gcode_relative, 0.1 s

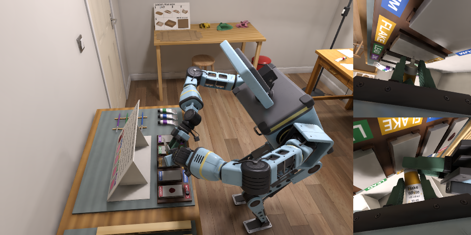R 621 24 92, 68 44 -58, -20 88 43, 34. L 620 43 61, 19 -67 -71, 96 26 2, 28. Base. Camera 736 840 972, -15 -77 -63, -98 20 -1

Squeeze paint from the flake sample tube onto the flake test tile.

T1 G91 G1 X0.0 Y0.0 Z0.0 A0.0 B0.0 C0.0 S32.6
T2 G91 G1 X0.0 Y0.0 Z0.0 A0.0 B0.0 C0.0 S25.6
